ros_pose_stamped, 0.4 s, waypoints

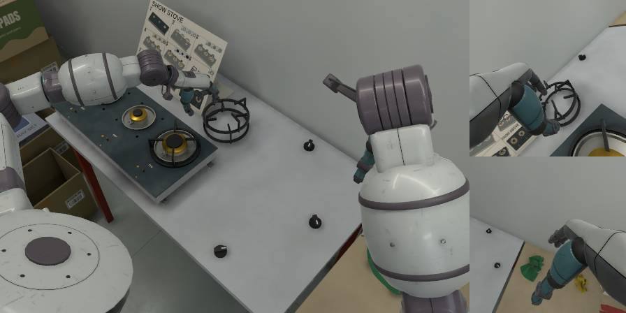R 718 -171 582, 0 0 -100, 100 0 0, 119, tips 21 -14 152, 30 130 154, 6 130 155. L 765 495 170, 14 -3 -99, -97 18 -15, 47, tips 22 -12 153, 21 -104 155, 9 -54 92. Base. Camera 188 -366 1183, 40 48 -78, 77 -63 1
right_pose: {position: {x: 0.7176, y: -0.1713, z: 0.5821}, orientation: {x: -0.707, y: -0.707, z: -0.001, w: 0.000}}
right_gripper: {position: 0.1190}
right_thumb: {thumb_x: 0.0213, thumb_y: -0.0136, thumb_z: 0.1519}
right_index: {index_x: 0.0299, index_y: 0.1296, index_z: 0.1536}
right_middle: {middle_x: 0.0057, middle_y: 0.1303, middle_z: 0.1545}
left_pose: {position: {x: 0.7650, y: 0.4947, z: 0.1697}, orientation: {x: -0.639, y: 0.766, z: -0.059, w: 0.045}}
left_gripper: {position: 0.0465}
left_thumb: {thumb_x: 0.0219, thumb_y: -0.0120, thumb_z: 0.1530}
left_index: {index_x: 0.0213, index_y: -0.1038, index_z: 0.1549}
left_middle: {middle_x: 0.0086, middle_y: -0.0541, middle_z: 0.0924}
base: {forward: 0.0000, left: 0.0000, turn_left: 0.000}

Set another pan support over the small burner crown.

right_pose: {position: {x: 0.7175, y: -0.1714, z: 0.5820}, orientation: {x: -0.707, y: -0.707, z: -0.002, w: 0.001}}
right_thumb: {thumb_x: 0.0212, thumb_y: -0.0135, thumb_z: 0.1519}
right_index: {index_x: 0.0300, index_y: 0.1295, index_z: 0.1536}
left_pose: {position: {x: 0.7984, y: 0.4924, z: 0.1414}, orientation: {x: -0.671, y: 0.737, z: -0.054, w: 0.055}}
left_gripper: {position: 0.0470}
left_thumb: {thumb_x: 0.0219, thumb_y: -0.0126, thumb_z: 0.1535}
left_index: {index_x: 0.0215, index_y: -0.1032, index_z: 0.1549}
left_middle: {middle_x: 0.0086, middle_y: -0.0541, middle_z: 0.0926}
base: {forward: -0.0001, left: 0.0000, turn_left: 0.000}
